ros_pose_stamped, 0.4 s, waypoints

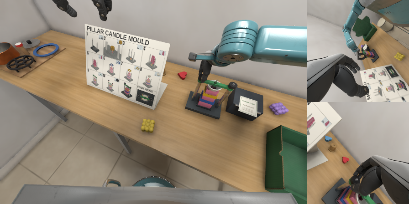R 524 -183 178, 0 1 -100, 98 -22 0, 21, tips 11 27 124, 21 63 125, 4 63 125. L 451 152 419, 46 -3 -89, 7 100 0, 54, tips 15 -12 124, 21 -81 125, 4 -82 125. Base. Head 2 54. Camera 145 2 522, 58 2 -81, 3 -100 0
right_pose: {position: {x: 0.5242, y: -0.1831, z: 0.1775}, orientation: {x: -0.782, y: -0.624, z: -0.002, w: 0.005}}
right_gripper: {position: 0.0214}
right_thumb: {thumb_x: 0.0109, thumb_y: 0.0268, thumb_z: 0.1239}
right_index: {index_x: 0.0214, index_y: 0.0631, index_z: 0.1253}
right_middle: {middle_x: 0.0044, middle_y: 0.0635, middle_z: 0.1251}
left_pose: {position: {x: 0.4513, y: 0.1521, z: 0.4190}, orientation: {x: 0.035, y: 0.971, z: -0.007, w: 0.236}}
left_gripper: {position: 0.0536}
left_thumb: {thumb_x: 0.0152, thumb_y: -0.0124, thumb_z: 0.1243}
left_index: {index_x: 0.0209, index_y: -0.0806, index_z: 0.1251}
left_middle: {middle_x: 0.0037, middle_y: -0.0815, middle_z: 0.1250}
base: {forward: 0.0000, left: 0.0000, turn_left: 0.000}
head: {pan: 0.028, tilt: 0.951}

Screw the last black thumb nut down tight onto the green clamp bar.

right_pose: {position: {x: 0.5245, y: -0.1823, z: 0.1774}, orientation: {x: -0.892, y: -0.451, z: -0.001, w: 0.000}}
right_gripper: {position: 0.0042}
right_thumb: {thumb_x: 0.0204, thumb_y: 0.0612, thumb_z: 0.1098}
right_index: {index_x: 0.0204, index_y: 0.0411, index_z: 0.1163}
right_middle: {middle_x: 0.0050, middle_y: 0.0508, middle_z: 0.1192}
left_pose: {position: {x: 0.4510, y: 0.1520, z: 0.4192}, orientation: {x: 0.035, y: 0.971, z: -0.007, w: 0.236}}
left_thumb: {thumb_x: 0.0153, thumb_y: -0.0125, thumb_z: 0.1243}
left_index: {index_x: 0.0209, index_y: -0.0804, index_z: 0.1252}
left_middle: {middle_x: 0.0038, middle_y: -0.0813, middle_z: 0.1249}
base: {forward: 0.0000, left: 0.0001, turn_left: 0.000}
